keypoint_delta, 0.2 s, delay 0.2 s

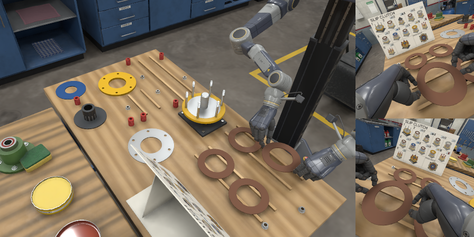R 364 825 731, 20 93 -31, -79 -4 -61, 6, tips 14 32 125, 15 61 126, 6 44 74, -10 40 66, -20 34 61. L 455 824 610, -24 93 28, 82 4 57, 6, tips 14 -32 124, 15 -61 125, 6 -44 74, -10 -40 66, -19 -34 60. Base. Camera 896, 3 70 72, 100 -4 0

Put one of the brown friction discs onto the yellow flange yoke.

R499425545498500496497500499t501500500i500500500m500500500r500500500l501500500 L482426543501499501507499509t501500500i500500500m500500500r500500500l500500500
